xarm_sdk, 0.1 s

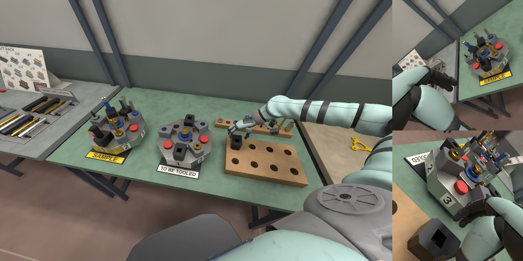R 410 -355 960, 0 0 -100, 49 87 0, 58, tips 13 4 105, 20 74 105, 5 75 105. L 270 329 1275, 0 0 -100, -100 0 0, 81, tips 13 10 103, 18 -89 104, 3 -90 105. Base. Head -19 44. Camera 103 -27 1431, 63 -23 -74, -33 -95 2
right.set_servo_cartesian([410.1, -354.7, 959.7, 179.8, 0.0, 150.4])
right.set_gripper_position(609)
right.move_thumb(12.8, 4.1, 104.6)
right.move_index(20.3, 74.1, 105.4)
right.move_middle(5.0, 74.8, 105.4)
left.set_servo_cartesian([269.9, 328.7, 1275.2, 179.9, 0.1, -90.0])
left.set_gripper_position(850)
left.move_thumb(12.7, 10.3, 103.3)
left.move_index(17.8, -89.0, 104.3)
left.move_middle(3.4, -89.5, 105.3)
base.move(0.0, 0.0, 0.0)
head.move(-19.0, 44.0)

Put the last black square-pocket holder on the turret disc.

right.set_servo_cartesian([409.1, -354.4, 950.1, 179.8, 0.0, 150.4])
right.move_thumb(12.9, 3.6, 104.8)
right.move_index(20.3, 73.9, 105.4)
right.move_middle(4.9, 75.1, 105.4)
left.set_servo_cartesian([269.8, 328.6, 1275.3, 179.8, 0.0, -90.0])
base.move(0.0, -0.1, 0.0)
